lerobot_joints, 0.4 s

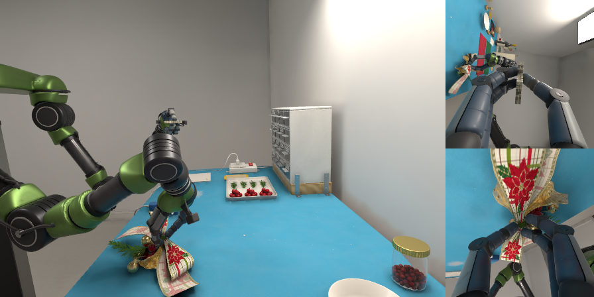R joints 10 45 77 -137 113 -27, 637 -237 62, -39 18 -90, -67 -73 14, 6, tips 0 -11 143, 12 18 147, -12 8 144. L joints 10 20 116 112 -50 124, 610 100 321, 45 -89 2, 3 4 100, 1, tips 0 9 144, 12 -8 146, -12 -8 145. Torso joints 425. Camera 808 -790 364, -3 99 -17, 100 2 -6
{"right_j1.pos": 10.4, "right_j2.pos": 45.0, "right_j3.pos": 76.6, "right_j4.pos": -137.4, "right_j5.pos": 113.1, "right_j6.pos": -27.2, "right_grip.pos": 5, "right_thumb_x.pos": 0.0, "right_thumb_y.pos": -10.6, "right_thumb_z.pos": 143.3, "right_index_x.pos": 11.5, "right_index_y.pos": 17.8, "right_index_z.pos": 147.4, "right_middle_x.pos": -11.5, "right_middle_y.pos": 7.7, "right_middle_z.pos": 144.3, "left_j1.pos": 10.2, "left_j2.pos": 20.3, "left_j3.pos": 115.6, "left_j4.pos": 111.7, "left_j5.pos": -50.3, "left_j6.pos": 124.1, "left_grip.pos": 0, "left_thumb_x.pos": 0.0, "left_thumb_y.pos": 9.3, "left_thumb_z.pos": 144.1, "left_index_x.pos": 11.5, "left_index_y.pos": -8.4, "left_index_z.pos": 145.5, "left_middle_x.pos": -11.5, "left_middle_y.pos": -8.4, "left_middle_z.pos": 145.2, "t1.pos": 425.3}

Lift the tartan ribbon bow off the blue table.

{"right_j1.pos": 10.3, "right_j2.pos": 47.6, "right_j3.pos": 77.5, "right_j4.pos": -136.2, "right_j5.pos": 115.6, "right_j6.pos": -24.6, "right_grip.pos": 2, "right_thumb_x.pos": 0.0, "right_thumb_y.pos": -9.8, "right_thumb_z.pos": 143.4, "right_index_x.pos": 11.5, "right_index_y.pos": 11.1, "right_index_z.pos": 145.6, "right_middle_x.pos": -11.5, "right_middle_y.pos": 11.1, "right_middle_z.pos": 145.6, "left_j1.pos": 10.3, "left_j2.pos": 20.3, "left_j3.pos": 115.6, "left_j4.pos": 111.8, "left_j5.pos": -50.3, "left_j6.pos": 124.1, "left_grip.pos": 0, "left_thumb_x.pos": 0.0, "left_thumb_y.pos": -15.4, "left_thumb_z.pos": 130.7, "left_index_x.pos": 11.5, "left_index_y.pos": 17.2, "left_index_z.pos": 129.8, "left_middle_x.pos": -11.5, "left_middle_y.pos": 15.7, "left_middle_z.pos": 131.2, "t1.pos": 425.4}
